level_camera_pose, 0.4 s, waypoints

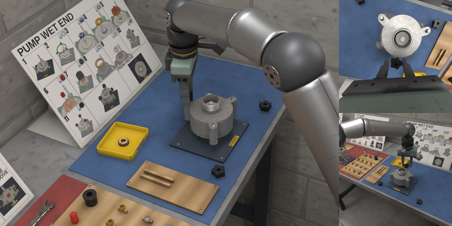R -13 735 988, 0 100 0, -20 0 -98, 37. Camera 1714, -5 62 78, 100 8 0
R497684497500600500480500402037

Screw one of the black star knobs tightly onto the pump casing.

R497684497500600500563500422037
